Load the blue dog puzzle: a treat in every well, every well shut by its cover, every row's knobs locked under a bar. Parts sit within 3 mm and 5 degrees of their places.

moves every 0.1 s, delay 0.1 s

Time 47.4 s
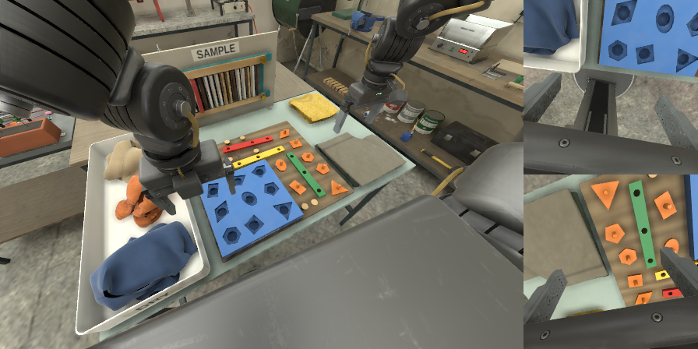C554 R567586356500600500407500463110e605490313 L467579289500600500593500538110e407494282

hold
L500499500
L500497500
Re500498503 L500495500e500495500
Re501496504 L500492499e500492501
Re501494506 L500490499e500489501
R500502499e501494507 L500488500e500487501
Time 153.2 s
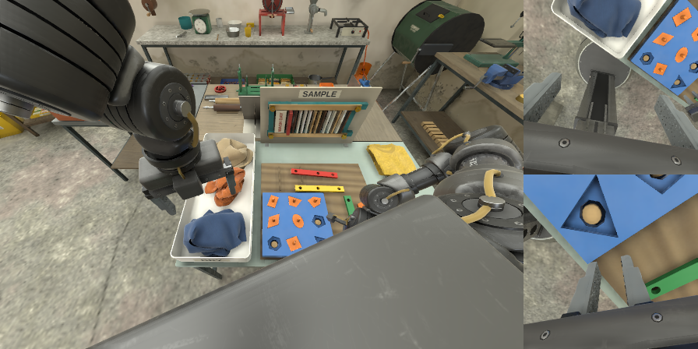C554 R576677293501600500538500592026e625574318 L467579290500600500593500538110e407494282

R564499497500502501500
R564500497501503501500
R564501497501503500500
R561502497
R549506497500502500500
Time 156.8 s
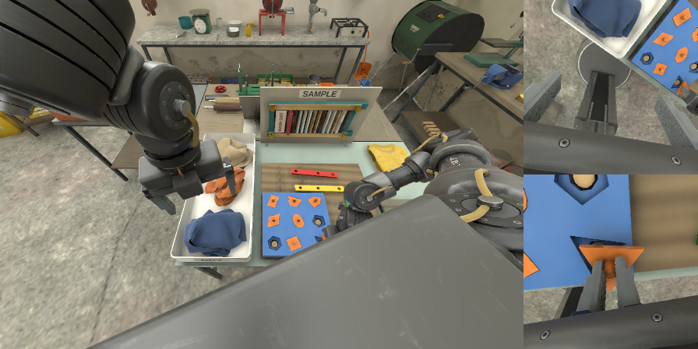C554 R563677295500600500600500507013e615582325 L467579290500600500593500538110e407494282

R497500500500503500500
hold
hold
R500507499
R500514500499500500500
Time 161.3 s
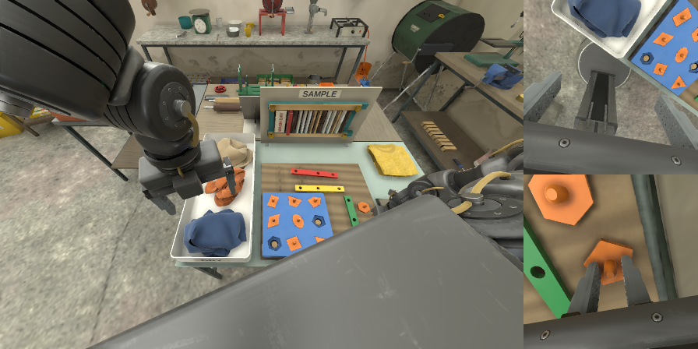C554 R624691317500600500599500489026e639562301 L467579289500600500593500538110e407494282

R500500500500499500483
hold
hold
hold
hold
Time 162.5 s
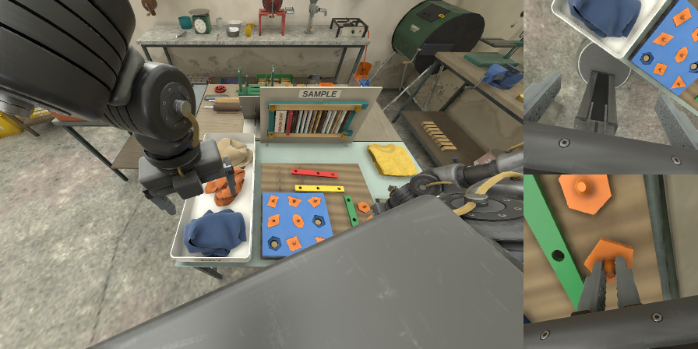C554 R618681318500600500600500494013e641557298 L467579290500600500593500538110e407494282

R439496502499488500500e485519526
R438500502499487500500e479523533
R438500503500487500500e474523537
R439500501500488500500e469524539
R438500500500488501500
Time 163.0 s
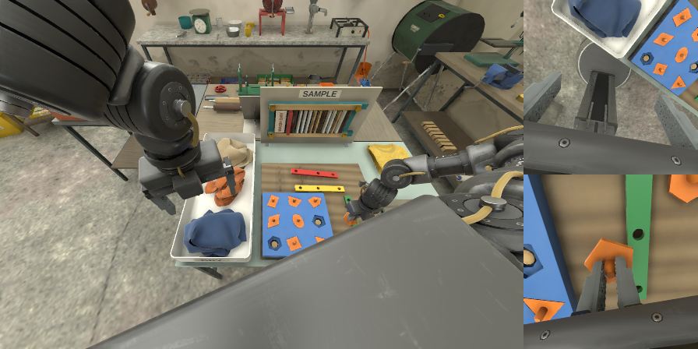C554 R589677318500600500599500514013e634564309 L467579289500600500593500538110e407494282

R439500501500488500500
R447500501500490500500
R459500501499492500500
R476500500499495500500
R489500500
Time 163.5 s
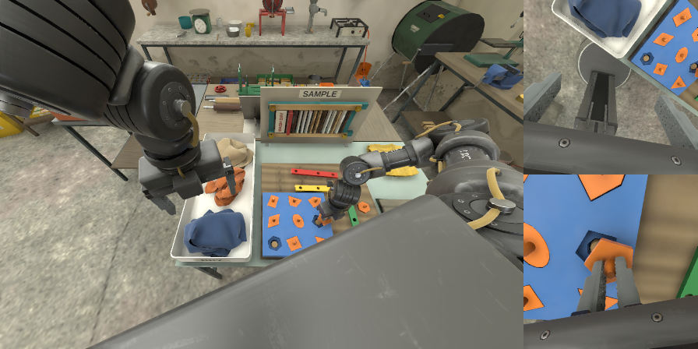C554 R565677319500600500595500530013e616575327 L467579289500600500593500538110e407494282

hold
hold
hold
R500507500501500500500
R500514500
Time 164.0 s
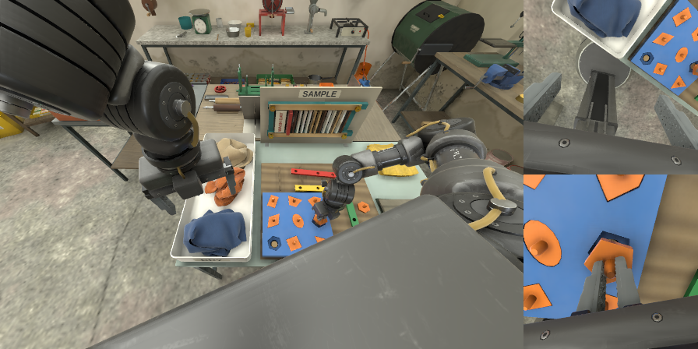C554 R560677319500600499594500533013e613576329 L467579290500600500593500538110e407494282

R501517500
R501514500
R500511500
R499509500
R500506500
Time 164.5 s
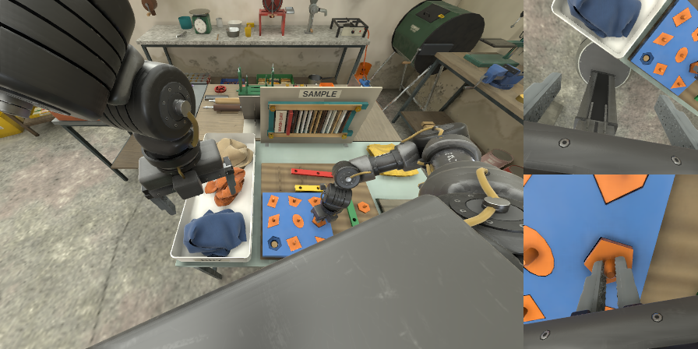C554 R560684319500600500594500533013e612580328 L467579290500600500593500538110e407494282

R500504500500500500510
R500502500500500500507
hold
hold
R500498500
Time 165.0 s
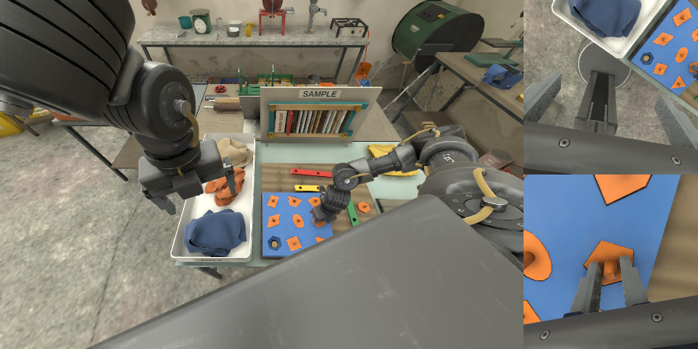C554 R560686319500600500594500533021e612581328 L467579290500600500593500538110e407494282

R501488500
R505477501500500500506
R517475505500501500500e518477494
R531481510e528474485
R546490515500502500500e535475474
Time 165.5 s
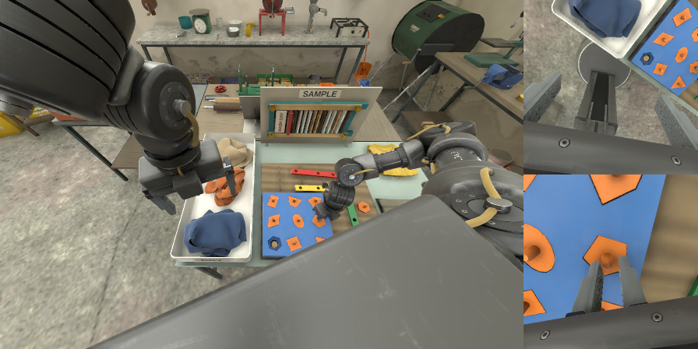C554 R563679320500600500594500533020e616576327 L467579289500600500593500538110e407494282

R556496518500503500500e537476468
R560500519500503500500e534476468
R559500519500502500500
R558500519500502500500
R558500519500503500500
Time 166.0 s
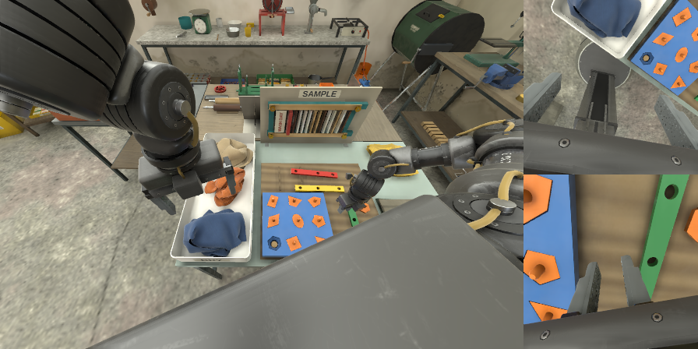C554 R588677329500600500596500529026e631564313 L467579290500600500593500538110e407494282

R559501519500503500500
R556502518501503500500
R546506515
R531509510
R515508505
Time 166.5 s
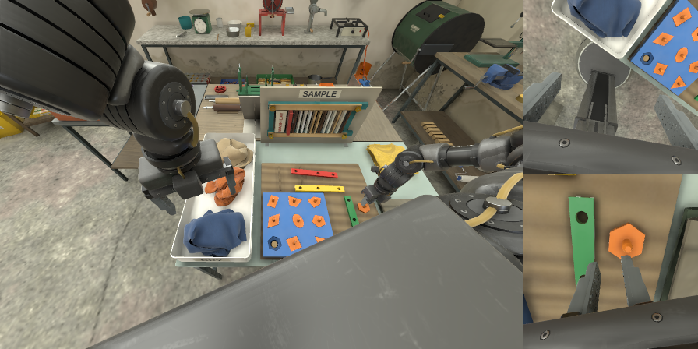C554 R616678337500600500597500525026e637559305 L467579290500600500593500538110e407494282

hold
hold
hold
R500500500
R500505500500501500500
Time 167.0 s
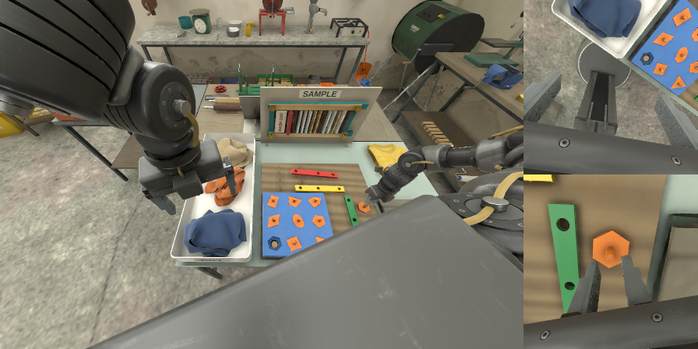C554 R620680339500600500597500525026e637560305 L467579290500600500593500538110e407494282

R499514500
R499521499
R499523499
R500520499
R500514500
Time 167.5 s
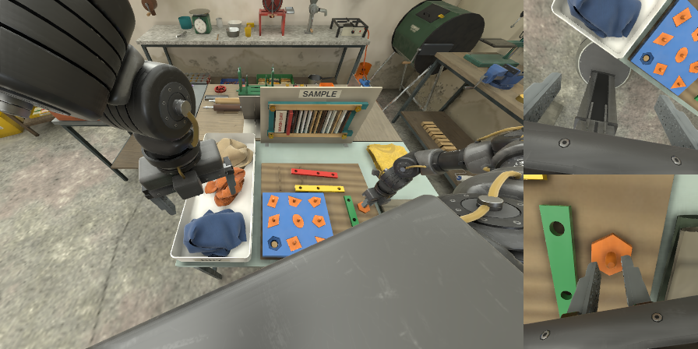C554 R619687338500600500597500524026e635564308 L467579289500600500593500538110e407494282

R500508500500500500483
hold
hold
hold
hold
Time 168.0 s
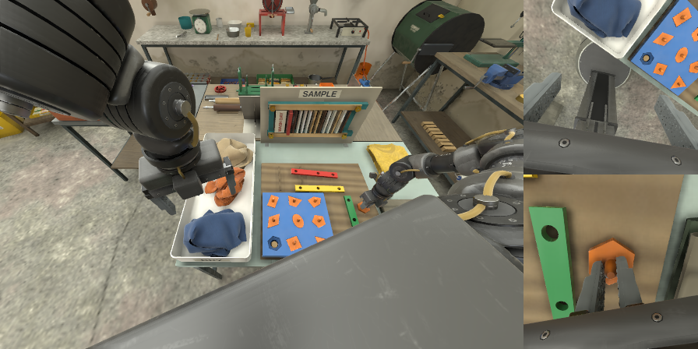C554 R619691338500600500597500524013e633567310 L467579290500600500593500538110e407494282

hold
R499493499
R495482498
R483469493500499499500
R464459486500498500500
R447462480500496500500
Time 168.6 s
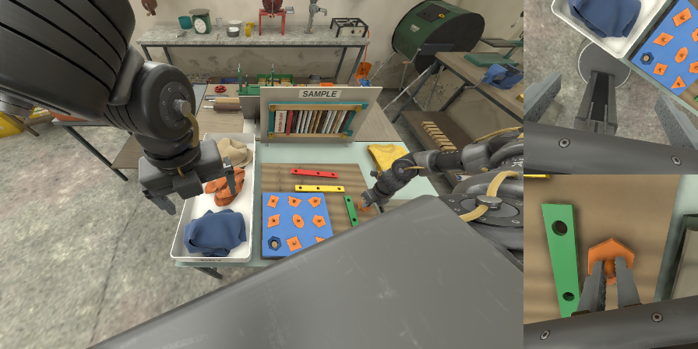C554 R617685337500600500597500524013e635563307 L467579289500600500593500538110e407494282

R438475476499495500500
R433489474499495500500e486508521
R432497474499495500500
R431500474500495500500
R433501473499496500500
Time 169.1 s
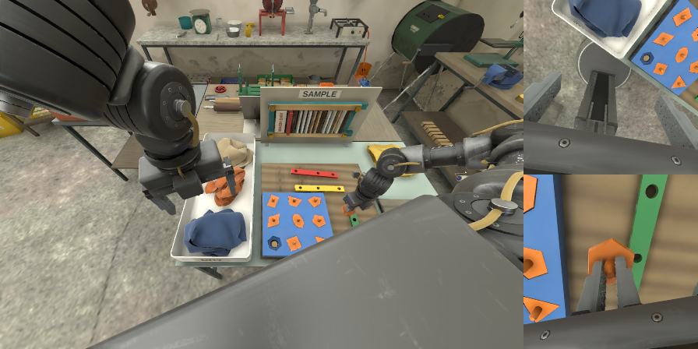C554 R588674327500600500595500531013e632563312 L467579290500600500593500538110e407494282

R432500473500496501500
R432500473500495500500
R432500474500495500500e430532545
R432500474499495500500e417529544
R432500474499496500500e406524540
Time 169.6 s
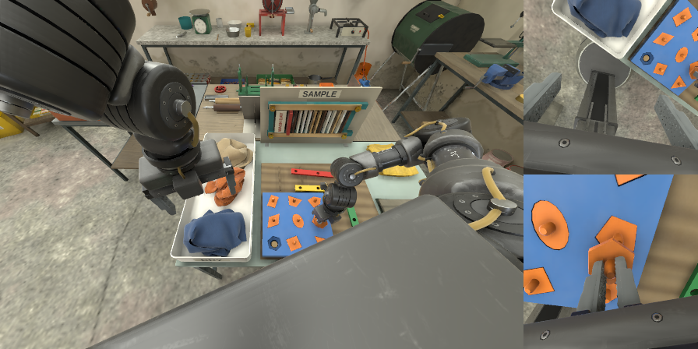C554 R555674314500600500592500539013e608578332 L467579290500600500593500538110e407494282

R432500474500496500500e396517533
R433500474500496500500e389506525
R434501474500495500500e390502512
R443504477500496500500e412504501
R455508481500497500500
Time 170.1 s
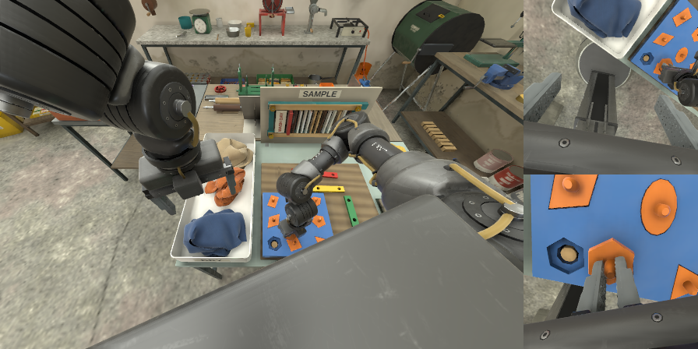C554 R523674301500600500589500546013e559585346 L467579289500600500593500538110e407494282

R473509489
R489506495
hold
hold
hold
